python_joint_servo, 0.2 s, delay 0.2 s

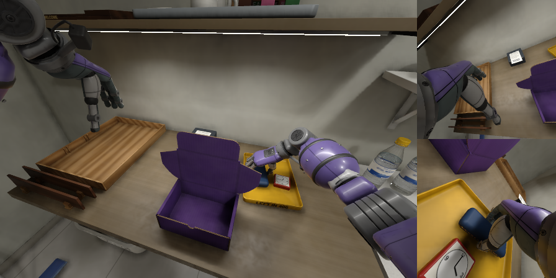R joints 63 29 -36 47 80 -72 -90, 590 -233 24, 24 -4 -97, 13 99 0, 51, tips 16 13 125, 21 79 126, 4 79 125, -13 79 121. L joints 92 51 -46 111 66 -104 47, 471 218 358, 0 0 -100, -100 0 0, 96, tips 15 12 123, 21 -106 124, 4 -106 125, -13 -107 122. Torso joints 527. Base. Camera 107 -3 531, 82 -3 -57, -4 -100 0
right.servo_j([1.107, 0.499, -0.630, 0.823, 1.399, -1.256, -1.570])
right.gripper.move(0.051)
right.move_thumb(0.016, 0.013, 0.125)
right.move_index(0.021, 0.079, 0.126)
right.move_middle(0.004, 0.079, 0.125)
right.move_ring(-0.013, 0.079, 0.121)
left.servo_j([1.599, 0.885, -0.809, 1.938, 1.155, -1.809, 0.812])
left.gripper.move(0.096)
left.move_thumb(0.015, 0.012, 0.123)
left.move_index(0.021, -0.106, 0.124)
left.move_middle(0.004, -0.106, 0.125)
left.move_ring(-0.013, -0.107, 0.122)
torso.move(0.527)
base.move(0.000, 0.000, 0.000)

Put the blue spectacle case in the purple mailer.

right.servo_j([1.092, 0.574, -0.609, 1.020, 1.389, -1.299, -1.395])
right.gripper.move(0.036)
right.move_thumb(0.016, 0.032, 0.122)
right.move_index(0.021, 0.069, 0.124)
right.move_middle(0.004, 0.073, 0.124)
right.move_ring(-0.013, 0.076, 0.121)
left.servo_j([1.600, 0.885, -0.809, 1.940, 1.155, -1.810, 0.814])
